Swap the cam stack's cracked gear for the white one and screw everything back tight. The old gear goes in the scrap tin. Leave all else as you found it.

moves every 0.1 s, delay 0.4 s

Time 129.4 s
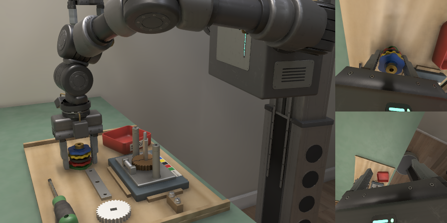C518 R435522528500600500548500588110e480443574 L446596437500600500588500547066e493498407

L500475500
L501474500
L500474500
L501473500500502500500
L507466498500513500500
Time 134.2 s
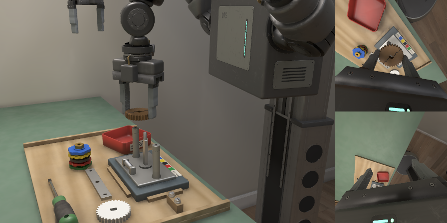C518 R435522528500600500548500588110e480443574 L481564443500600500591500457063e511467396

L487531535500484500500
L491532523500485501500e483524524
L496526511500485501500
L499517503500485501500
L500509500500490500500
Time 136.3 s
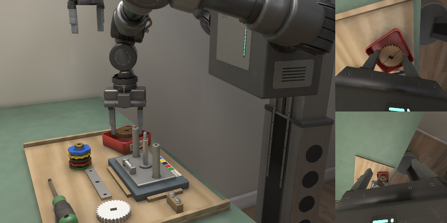C518 R435522528500600500548500588110e480443574 L471590470500600500600500504063e491490421

hold
hold
L500500500
hold
L500500500500501500510
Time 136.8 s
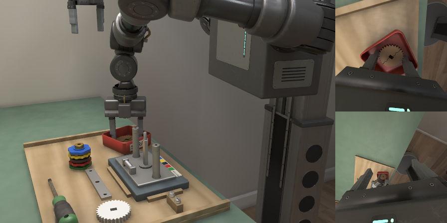C518 R435522528500600500548500588110e480443574 L471595470500600500600500504063e490493422

L500500500500501500508
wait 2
L500495500
L500487500
L500481500
L501479500e505482498
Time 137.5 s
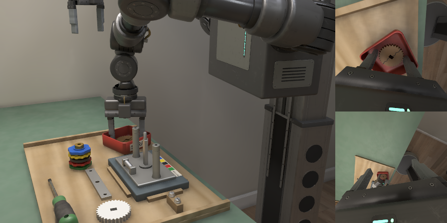C518 R435522528500600500548500588110e480443574 L471595470500600500600500503071e490493422

L501474497e508477494
L501466491500502500500e511473489
L501461479500503500500e516470479
L501462465500503500500e521470469
L502468454500503500500
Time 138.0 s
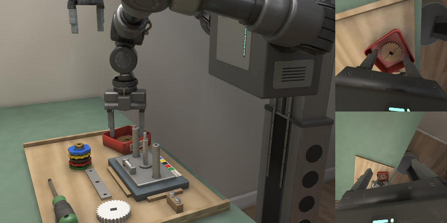C518 R435522528500600500548500588110e480443574 L471587470500600500600500503071e492486420

L503474447500504500500
L503480444500504500500
L503486442500504499500
L502492441500503499500e528494462
L502497441500503500500
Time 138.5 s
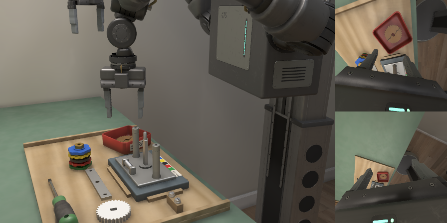C518 R435522528500600500548500588110e480443574 L472569455499600500600501498071e503473404

L502501441500503500500
L503506440499504500500
L503512442499504500500
L502518444499503500500e519520470
L502526448500503500500e515526473
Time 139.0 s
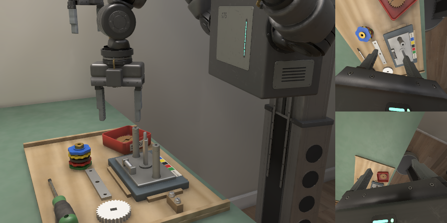C518 R435522528500600500548500588110e480443574 L473564425500600501600500492071e517471384

L502535453500504500500e511529477
L502539464499504500500e506533481
L501539477499503501500e501532487
L500532489500503501500e499523493
L500523495500503500500e497514498
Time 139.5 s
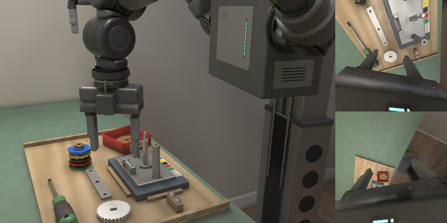C518 R435522528500600500548500588110e480443574 L475573396500600501599500485071e526482370

L500512499500503500500e498508499
L500505501
hold
hold
hold
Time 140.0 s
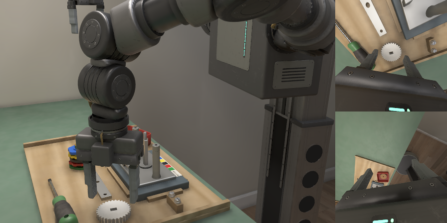C518 R435522528500600500548500588110e480443574 L475590387500600501598500480071e526493366

hold
L500503498500497500500
L501506497500494500500
L501509498500495500500
L501510499
L500510500
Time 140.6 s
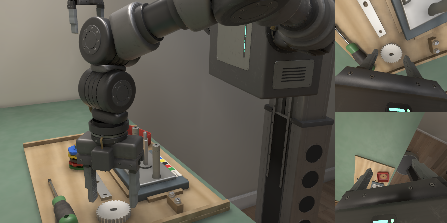C518 R435522528500600500548500588110e480443574 L475591387500600501598500480071e526493366

L500509500
L500506501
L500502500
hold
L500499500500499500460
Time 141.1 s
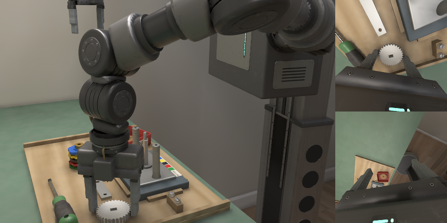C518 R435522528500600500548500588110e480443574 L475596386500600501599500484071e525497366

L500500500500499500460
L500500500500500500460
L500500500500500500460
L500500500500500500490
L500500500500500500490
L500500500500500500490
